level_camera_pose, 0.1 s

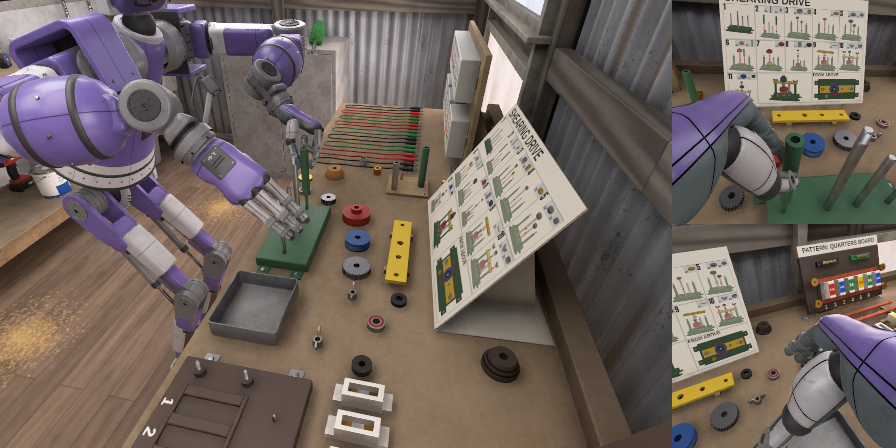R -90 326 518, 45 82 35, 61 0 -79, 96, tips 15 -12 123, 21 106 124, 4 106 125, -13 107 122. L -70 385 786, -1 80 -60, -100 2 4, 4, tips 15 -34 124, 15 -61 125, 7 -45 63, -10 -43 56. Base. Camera 529, 0 58 82, 100 0 0
R478581379545582535561500421096t500500500i500500500m500500500r500500500 L483596446499580440400502504004t500500500i500500500m500500500r500500500 B500500500

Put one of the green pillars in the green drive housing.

R478582379 L483605446499580440400502504000t501489497i502511497r500501500
